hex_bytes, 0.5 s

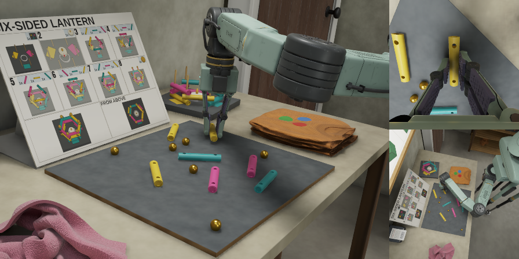R 76 379 1103, 0 100 0, 100 0 4, 16. Base. Camera 415, 3 33 94, 100 -8 0

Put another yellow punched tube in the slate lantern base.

A6483444B80480A932E57800800800
